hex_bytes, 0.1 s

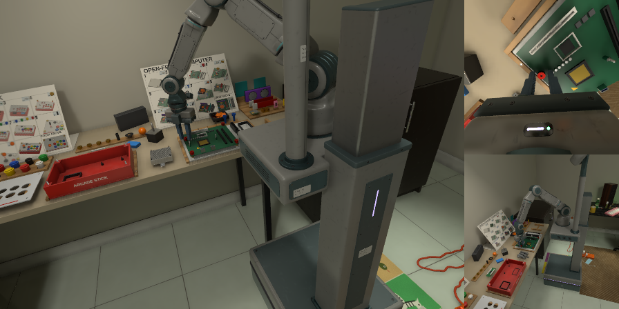R -249 502 990, 0 100 0, 95 0 -31, 25. Base. Camera 544, -6 52 85, 99 11 0

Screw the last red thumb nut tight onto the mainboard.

7FB8038058047F7586C5E800800800
